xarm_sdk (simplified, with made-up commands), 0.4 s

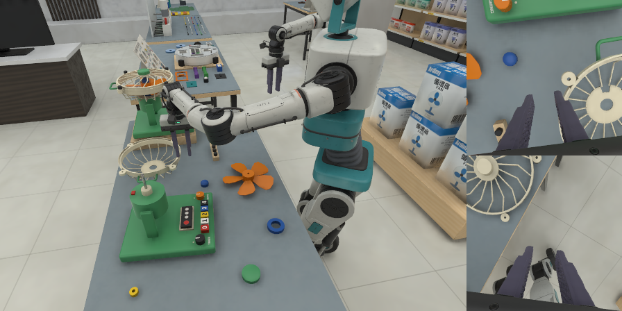R 352 -285 211, 0 0 -100, -55 -83 0, 38. L 561 237 119, -1 0 -100, 86 52 -1, 34. Base. Camera 4 982 756, 34 -74 -59, -92 -40 -2
right.set_servo_cartesian([352.1, -284.6, 211.4, 179.9, 0.1, -33.6])
right.set_gripper_position(251)
left.set_servo_cartesian([561.0, 237.2, 118.7, -179.6, -0.1, 121.1])
left.set_gripper_position(228)
base.move(0.0, 0.0, 0.0)

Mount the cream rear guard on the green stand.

right.set_servo_cartesian([352.1, -284.8, 211.3, 180.0, 0.1, -33.6])
left.set_servo_cartesian([618.9, 183.5, 115.4, -180.2, -0.1, 121.6])
